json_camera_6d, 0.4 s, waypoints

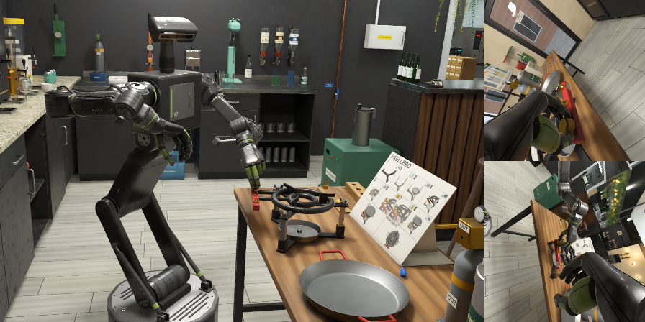R -200 -6 1475, 33 94 8, 64 -28 72, 27, tips 15 26 125, 21 68 126, 4 68 125, -13 69 122, -27 70 109. L 44 82 1722, 25 94 23, -14 -20 97, 22, tips 13 -28 124, 23 -64 125, 5 -66 124, -10 -43 56, -22 -42 51. Base. Camera 734, 5 -96 -28
{"right": {"position": [-0.200, -0.006, 1.475], "rotation": [-0.699, 0.190, 0.690, 0.635, -0.280, 0.720], "gripper": 0.027, "thumb": [0.015, 0.026, 0.125], "index": [0.021, 0.068, 0.126], "middle": [0.004, 0.068, 0.125], "ring": [-0.013, 0.069, 0.122], "little": [-0.027, 0.070, 0.109]}, "left": {"position": [0.044, 0.082, 1.722], "rotation": [-0.957, 0.277, -0.082, -0.140, -0.197, 0.970], "gripper": 0.022, "thumb": [0.013, -0.028, 0.124], "index": [0.023, -0.064, 0.125], "middle": [0.005, -0.066, 0.124], "ring": [-0.010, -0.043, 0.056], "little": [-0.022, -0.042, 0.051]}, "base": [0.000, 0.000, 0.000]}

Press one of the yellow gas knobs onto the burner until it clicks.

{"right": {"position": [-0.198, -0.004, 1.473], "rotation": [-0.699, 0.187, 0.690, 0.635, -0.279, 0.720], "gripper": 0.027, "thumb": [0.015, 0.026, 0.125], "index": [0.021, 0.069, 0.125], "middle": [0.004, 0.068, 0.125], "ring": [-0.013, 0.069, 0.122], "little": [-0.028, 0.070, 0.109]}, "left": {"position": [0.046, 0.079, 1.721], "rotation": [-0.959, 0.273, -0.081, -0.141, -0.209, 0.968], "gripper": 0.008, "thumb": [0.019, -0.062, 0.110], "index": [0.021, -0.049, 0.119], "middle": [0.005, -0.051, 0.119], "ring": [-0.010, -0.043, 0.056], "little": [-0.021, -0.041, 0.051]}, "base": [0.000, 0.000, -0.001]}
